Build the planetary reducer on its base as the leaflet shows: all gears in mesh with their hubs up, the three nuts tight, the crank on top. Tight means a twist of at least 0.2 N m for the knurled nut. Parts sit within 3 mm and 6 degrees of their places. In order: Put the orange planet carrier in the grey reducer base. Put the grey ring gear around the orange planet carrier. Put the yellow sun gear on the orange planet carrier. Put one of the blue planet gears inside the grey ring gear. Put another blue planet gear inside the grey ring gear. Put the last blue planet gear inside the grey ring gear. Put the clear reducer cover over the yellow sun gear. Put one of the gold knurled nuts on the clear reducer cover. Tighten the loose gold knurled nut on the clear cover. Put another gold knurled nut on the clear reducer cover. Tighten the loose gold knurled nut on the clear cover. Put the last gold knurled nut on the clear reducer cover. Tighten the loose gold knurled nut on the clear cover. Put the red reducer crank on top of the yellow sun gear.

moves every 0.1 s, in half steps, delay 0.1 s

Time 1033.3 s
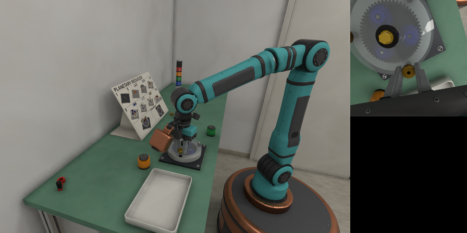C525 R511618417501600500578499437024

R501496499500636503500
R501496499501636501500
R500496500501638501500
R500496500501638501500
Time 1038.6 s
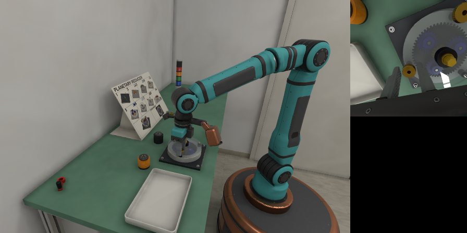C525 R511618417500600500542500591032

R503496500500456500500
R503498500
hold
hold
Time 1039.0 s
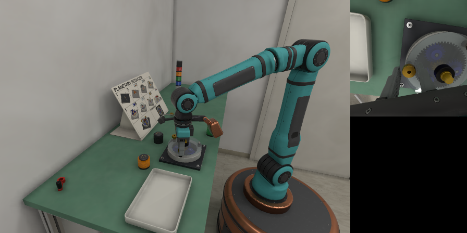C525 R511618417500600500493500600032

R503498503500502500468
hold
hold
R503496500500500500500
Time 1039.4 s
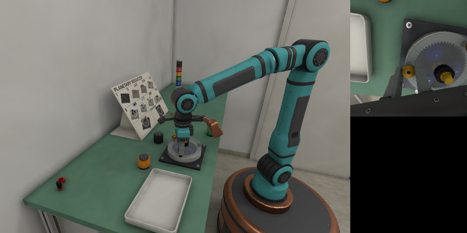C525 R511618417500600500493500600024

R503496500500508500500
R503496500500546500500
R503496500500590500500
R503496500500622500500
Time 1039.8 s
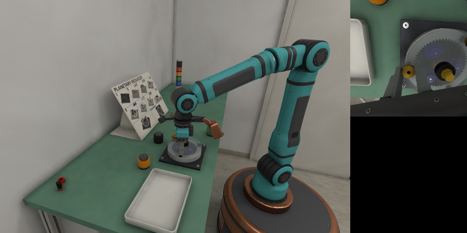C525 R511618417500600500509500600024

R503496500500632500500
R503496500500636500500
R503496500500636500500
R503496500500636500500
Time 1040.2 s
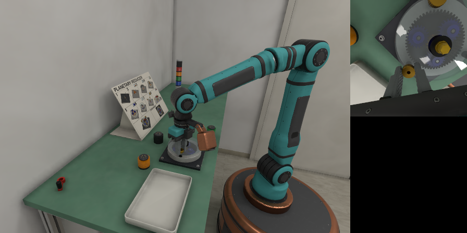C525 R511618417500600500571499571024

R501496499500636500500
R501496499501636501500
R501496499501636501500
R501496499500636503500
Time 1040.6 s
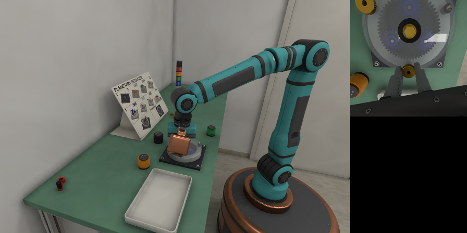C525 R511618417501600500600499495024

R501496499500636503500
R501496499500636503500
R501496499500636503500
R501496499500636503500
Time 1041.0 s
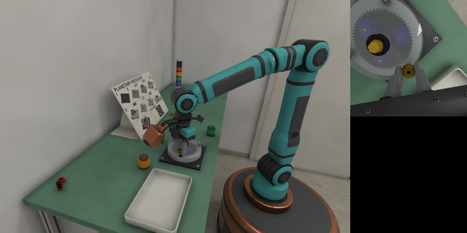C525 R511618417501600500555499416024

R501496499501636501500
R500496500501636501500
R500496500501638501500
R500496500501638501500
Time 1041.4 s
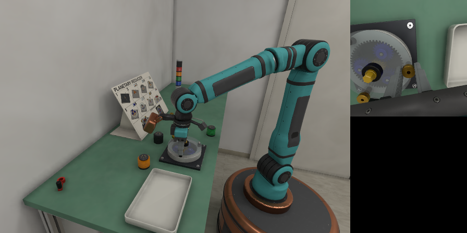C525 R511618417500600499485499401024

R500496500503636500500
R500496500503636500500
R500496500501636499500
R501496501500636500500
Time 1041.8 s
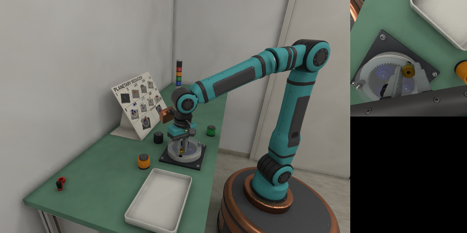C525 R511618417500600500411500455024

R501496501500636500500
R501496501500636500500
R503496500500636500500
R503496500500634500500
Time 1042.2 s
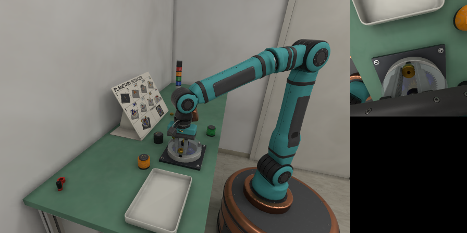C525 R511618417500600500404500526024

R503496500500626500500
R503496500500588500500
R503496500500546500500
hold
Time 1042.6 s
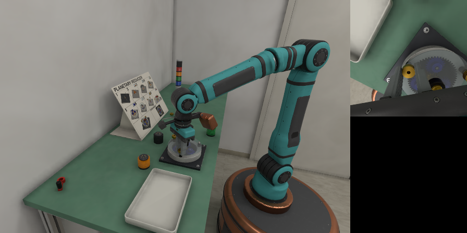C525 R511618417500600500448500585024

hold
hold
R503496500500498500510
R503496500500498500508
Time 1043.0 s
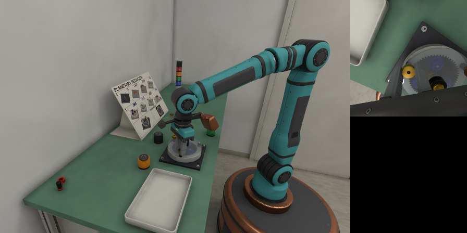C525 R511618417500600500453500588024

hold
hold
R501498501500492500500
R501496501500454500500
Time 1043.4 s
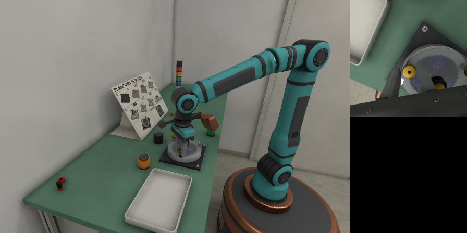C525 R511618417500600500453500588032

R501496501500410500500
R501496501500378500500
R501498501500366500500
R503498500500364500500
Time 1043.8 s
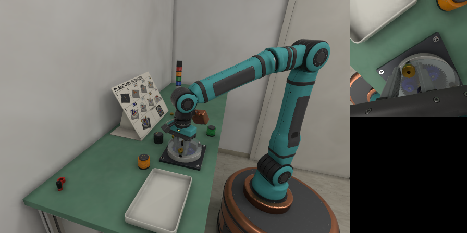C525 R511618417500600500414500551032

R503498500500364500500
R504498501500366500500
R503498503499366501500
R501498501499366501500
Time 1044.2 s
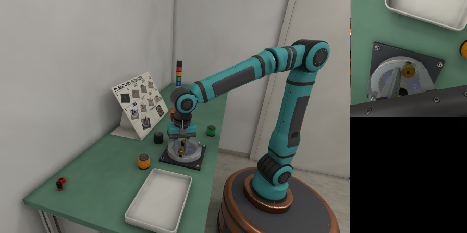C525 R511618417501600500405501470032

R501496501499364501500
R503496500499364501500
R503496500499364501500
R501498501499366501500
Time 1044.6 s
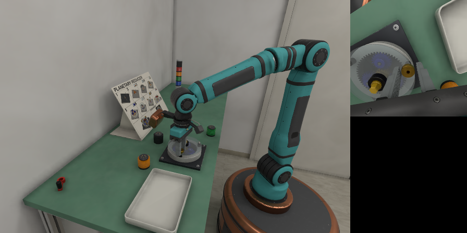C525 R511618417501600500459500409032

R501498501500366500500
R503498503500366500500
R504496501499366501500
R501496501499366501500
